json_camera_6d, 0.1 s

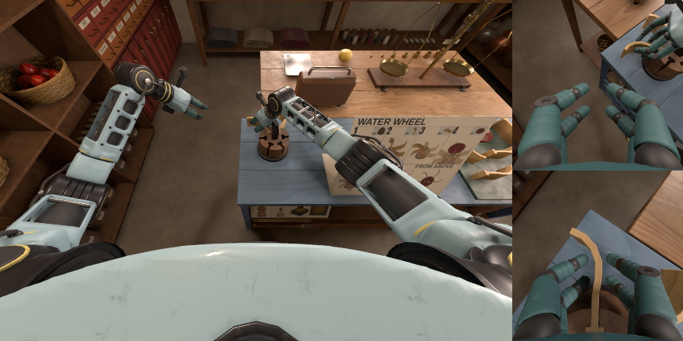R 19 -202 748, -28 9 96, 81 -51 28, 23, tips 18 -20 131, 19 19 131, -19 19 131, -19 -20 131. L -209 -223 618, 37 -1 93, 76 57 -30, 23, tips 19 20 131, 19 -19 131, -19 -20 131, -19 20 131. Base. Camera 633, 0 -46 -89
{"right": {"position": [0.019, -0.202, 0.748], "rotation": [-0.513, -0.855, -0.070, 0.812, -0.510, 0.285], "gripper": 0.023, "thumb": [0.018, -0.020, 0.131], "index": [0.019, 0.019, 0.131], "middle": [-0.019, 0.019, 0.131], "ring": [-0.019, -0.020, 0.131]}, "left": {"position": [-0.209, -0.223, 0.618], "rotation": [0.530, -0.820, -0.215, 0.764, 0.572, -0.300], "gripper": 0.023, "thumb": [0.019, 0.020, 0.131], "index": [0.019, -0.019, 0.131], "middle": [-0.019, -0.020, 0.131], "ring": [-0.019, 0.020, 0.131]}, "base": [0.000, 0.000, 0.000]}

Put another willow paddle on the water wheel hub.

{"right": {"position": [0.019, -0.206, 0.742], "rotation": [-0.513, -0.856, -0.070, 0.812, -0.510, 0.285], "gripper": 0.023, "thumb": [0.018, -0.020, 0.131], "index": [0.019, 0.019, 0.131], "middle": [-0.019, 0.019, 0.131], "ring": [-0.019, -0.020, 0.131]}, "left": {"position": [-0.204, -0.224, 0.616], "rotation": [0.530, -0.820, -0.214, 0.764, 0.572, -0.299], "gripper": 0.023, "thumb": [0.019, 0.021, 0.131], "index": [0.019, -0.019, 0.131], "middle": [-0.019, -0.019, 0.131], "ring": [-0.019, 0.020, 0.131]}, "base": [0.000, 0.000, 0.000]}
